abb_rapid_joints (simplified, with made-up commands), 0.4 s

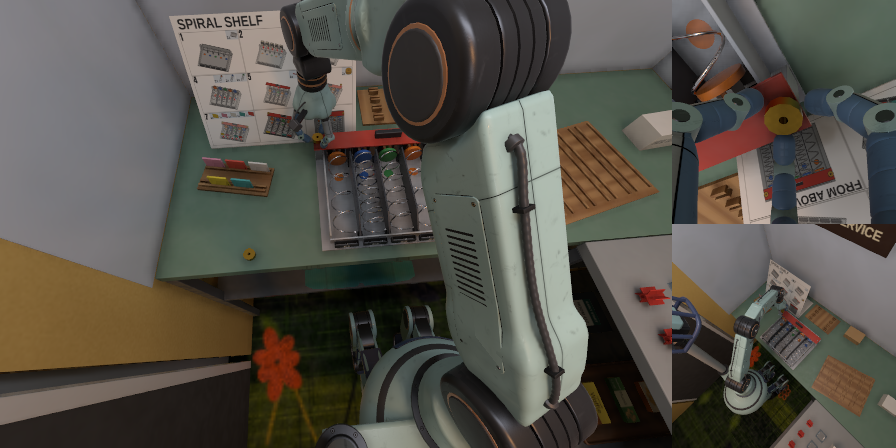R joints -21 33 74 -4 63 -9, 531 208 86, -1 0 -100, 85 52 -1, 35, tips 0 -25 147, 22 13 146, -22 13 147. Torso joints 174. Base. Camera 39 205 602, 42 -4 -90, -9 -100 0
MoveAbsJ [-21.2,33.2,74.5,-4.4,62.7,-8.7], v10, fine, tool0;
g_MoveTo 34.8;
Set_thumb [0.0,-25.4,147.0];
Set_index [21.9,12.7,146.2];
Set_middle [-21.9,12.9,146.8];
Set_torso [174.3];
Set_base [0.0,0.0,0.0];

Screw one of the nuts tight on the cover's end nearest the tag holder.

MoveAbsJ [-21.2,33.0,74.9,-4.2,62.3,-63.1], v10, fine, tool0;
g_MoveTo 35.1;
Set_thumb [0.0,-24.9,147.1];
Set_index [22.3,12.8,146.1];
Set_middle [-22.0,13.6,146.9];
Set_base [0.1,-0.2,0.0];
